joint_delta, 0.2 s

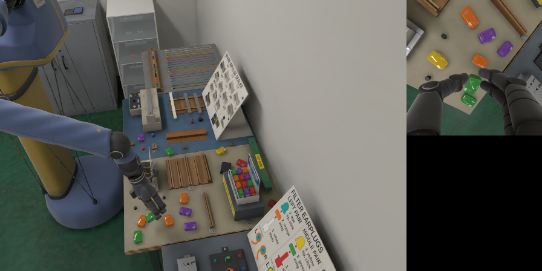R joints 50 77 -75 85 -52 -11 138, 663 -763 85, 22 -5 -97, 69 -70 19, 21, tips 0 -23 176, 15 18 177, -15 24 178. Torso joints 919. Base. Camera 889 -1562 1188, -2 74 -67, 100 0 -3

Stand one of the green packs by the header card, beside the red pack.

R433572499612683491526486t500502500i500501500m500494499 B500500500
